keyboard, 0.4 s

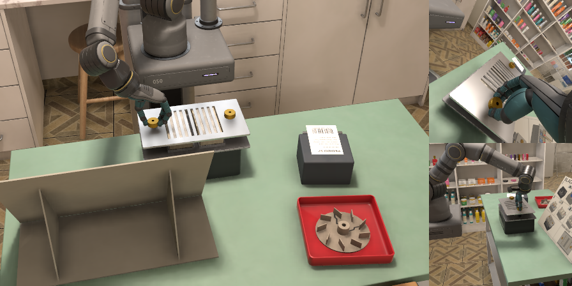R -149 826 1085, -1 100 0, 99 1 14, 20, tips 13 21 104, 21 53 105, 5 54 105. Base. Camera 1748, 0 64 77, 100 0 0

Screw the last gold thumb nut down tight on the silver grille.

> s1 e48 x15
